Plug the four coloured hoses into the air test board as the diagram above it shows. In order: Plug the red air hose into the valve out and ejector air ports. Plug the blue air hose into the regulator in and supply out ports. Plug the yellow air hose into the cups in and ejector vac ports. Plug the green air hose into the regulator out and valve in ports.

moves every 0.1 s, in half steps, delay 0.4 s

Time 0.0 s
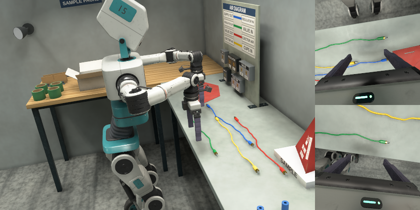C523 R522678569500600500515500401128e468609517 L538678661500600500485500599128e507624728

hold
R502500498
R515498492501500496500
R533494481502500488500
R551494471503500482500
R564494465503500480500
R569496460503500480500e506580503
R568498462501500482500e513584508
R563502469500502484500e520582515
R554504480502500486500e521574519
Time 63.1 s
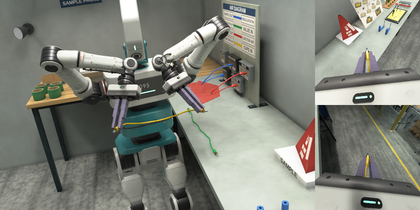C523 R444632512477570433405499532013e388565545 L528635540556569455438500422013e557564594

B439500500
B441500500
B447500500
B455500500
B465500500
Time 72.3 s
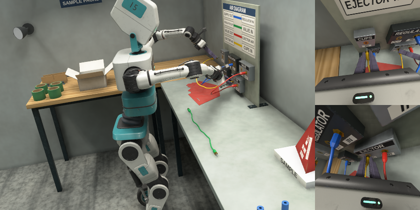C523 R599681733556554563511571430013e531619628 L584649780564577510515500401013e477606812

R518496501501502496500
R500498498500500498500
R496498499 L502502500
R496498499
R496498499500500500500
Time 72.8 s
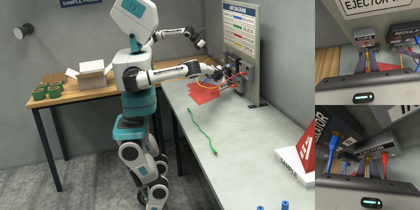C523 R601681734556554563510571430013e530618630 L584649780564577510515500401013e477606812

hold
hold
R496498499500500500519
hold
hold
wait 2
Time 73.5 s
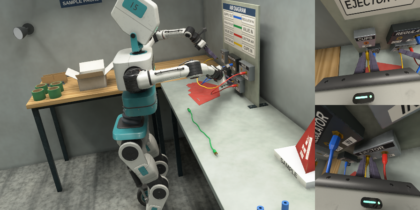C523 R601681734556554563511571430013e531619628 L584650780563577510515500401013e477606812

hold
R490490488
R476480474
R456476467
R442476467
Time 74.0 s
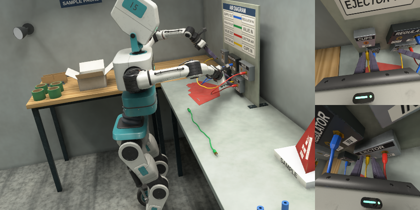C523 R600681733556554563511571430032e531619628 L584650780563577510515500401013e477606812

R443482473
R452488481e497486467
R465494489e497488479
R481498493e498496486
R490498497
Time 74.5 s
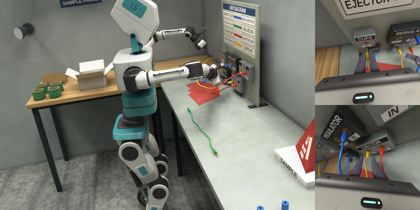C523 R590675726556554563511571430032e531617616 L584650780563577509515500401013e477606812

R494500497
hold
hold
hold
L516500502
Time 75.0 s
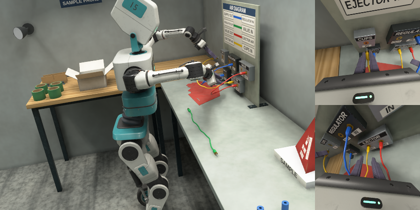C523 R583674724556554563511571430032e530615611 L584650780563577510515500401013e477606812

L532498505
L532498505
L526500504
L522500503500502498500
L520498503
hold
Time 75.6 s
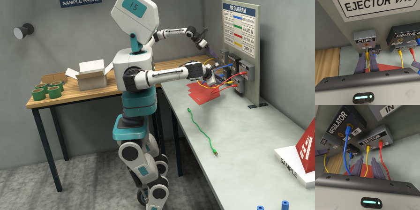C523 R583674724556554563511571430032e530615611 L587650780563577510515500401013e480604811

L510500501
hold
hold
L518500503501500496500
L530498504501500494500
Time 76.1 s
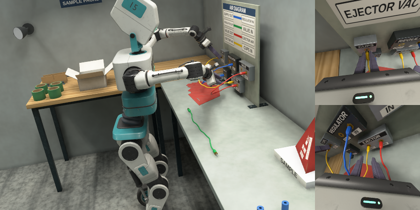C523 R582674724556554563511571430032e530615611 L592650781563577509514500401013e483603810

L540496506501500492500
L545496507
L540496506501500490500
L536496505501500490500
L518498503501500494500
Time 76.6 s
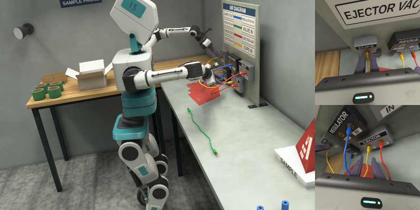C523 R582673724556554563511571430032e530615611 L593650781563577509515500401013e484603809

L498500500500500498500
L494500499
hold
R498498500
hold
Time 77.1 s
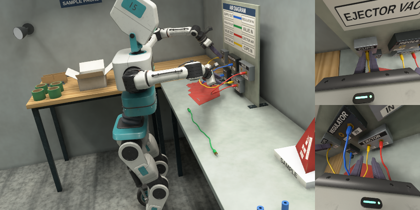C523 R582674724556554563511571430032e530615611 L594650781563577509515500401013e485602808

L496500497500500500519
hold
hold
hold
hold
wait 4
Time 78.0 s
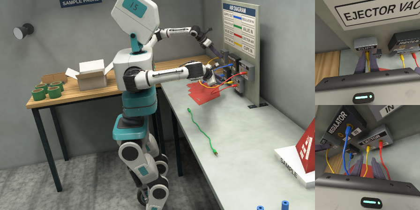C523 R583674724556554563511571430032e530615611 L594650781563577510515500401013e484603809

hold
hold
R486486484 L488484498e490494502
R471472467 L472470496e479494507
R455456451 L449462492e466504513
R445448437 L431466488
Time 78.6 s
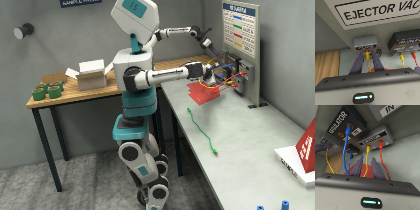C523 R583674724556554563511571430032e530615611 L593650781563577510515500401032e484603809

R444446429500502502500 L425478474498494502500
R447450423497504504500 L425490458498486502500
R459470409493512505500 L438506442497476504500
R473490397489522508500e462460444 L454520432495470505500
R484502392486526510500e461462452 L462526428495466505500
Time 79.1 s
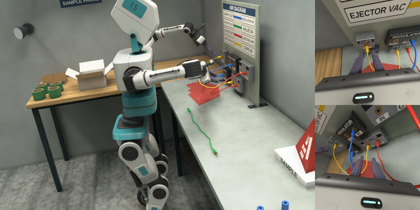C523 R572664711556554563511571430032e527609599 L581642779564577510515500401032e477604812

R487506389484528510500e461468454 L462526428495466503500e560434452
R487508389484530512500e460474456 L463526426495468503500
R487508389484530512500e460478458 L462524428495468505500
R487508389484530512500e459482461 L464526428495468505500
R487506387484532512500e461486464 L464526428493468503500
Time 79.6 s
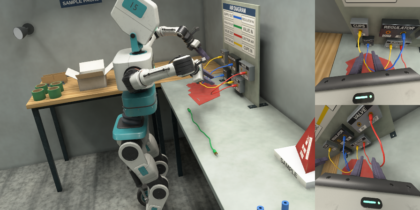C523 R563658685562562548494565424032e517599581 L566645762557579522540497408032e481598809

R485506386484532512500e459488463 L462528428493466503500
R485508388484530512500e459492465 L462528428493466505500
R487508389484530510500e461498466 L464528428495468505500
R485508388484530510500e462502468 L465530426495468503500
R485508388484530512500e464504472 L464530428493468503500
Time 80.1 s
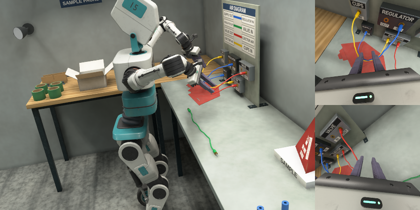C523 R559660654565573520466552422032e505594569 L556652742546581535566495425032e499582790

R485510388484532512500e466508473 L462532428493468503500
R484514390484532510500e469512475 L464534428493468503500
R484518392484530510500e471514477 L464534428495468503500
R482522392484530512500 L464534428495468503500
R482526394484532512500 L464536428493468503500
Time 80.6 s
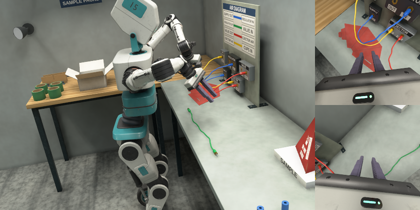C523 R555662623559580492440537429032e494594559 L545660722530585544586495450032e514577764

R481532398484532512500 L466536430493468503500
R481534398482532509500 L466536430493468503500e512526433
R479538398482532511500 L464536430495468503500e508526434
R479538400484532512500 L464536430495468503500e507530438
R480538402484532510500e496530489 L466536430493468503500e506532444
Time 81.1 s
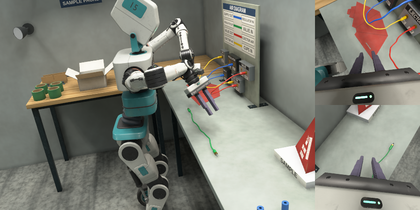C523 R550668594544583465419520446032e485599552 L535670702513587547598496479032e522582741

R480540406484532510500 L469536437493472503500e503532452
R483542425487524508500 L480538459495482503500e503530466
R489542450491514505500e503528496 L491540480498492502500
R498532471496508501500e503524496 L497532495498496500500
R501524482 L498522502
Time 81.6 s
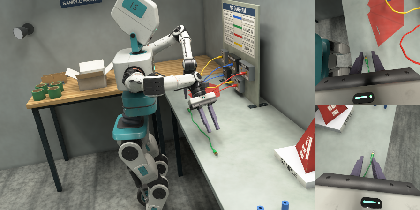C523 R544679566521579443404505471032e483606549 L526680682496589545599499510032e525590723

R503512490 L500512502
R503504496 L500506500
hold
hold
hold
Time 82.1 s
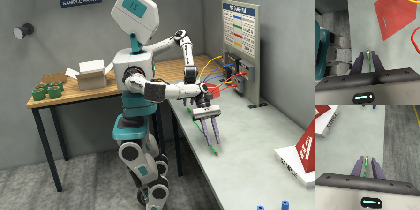C523 R542688555512577437402500482032e483612548 L523689678493590543599500517032e526596717

R500514500500502500500 L500510500
R500528500500504500500 L502524500500498500500
R502534500500506502500 L502532500
R502534500e514520504 L500532500
R500530500 L500528500
R498524498 L500522500
